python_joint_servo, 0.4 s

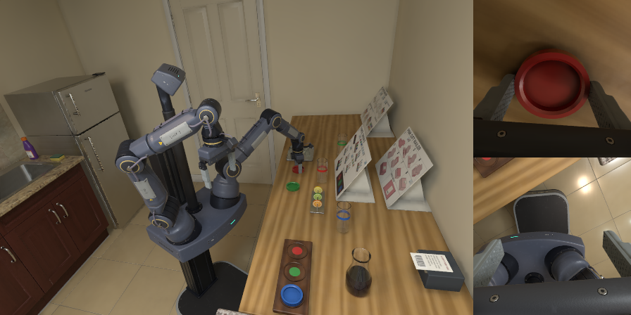R joints -29 13 13 66 -19 114 35, 359 -114 505, 0 0 -100, 0 -100 0, 110. L joints 67 41 -19 72 11 49 -40, 165 718 19, -1 0 -100, 71 -71 -1, 79. Torso joints 568. Base. Camera 952 -629 991, -62 62 -48, 75 64 -13
right.servo_j([-0.498, 0.223, 0.224, 1.151, -0.339, 1.991, 0.617])
right.gripper.move(0.110)
left.servo_j([1.170, 0.719, -0.329, 1.253, 0.189, 0.855, -0.697])
left.gripper.move(0.079)
torso.move(0.568)
base.move(0.000, 0.000, 0.000)

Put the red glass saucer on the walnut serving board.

right.servo_j([-0.497, 0.222, 0.224, 1.151, -0.339, 1.990, 0.616])
left.servo_j([1.116, 0.628, -0.342, 1.354, 0.165, 0.841, -0.677])
left.gripper.move(0.074)
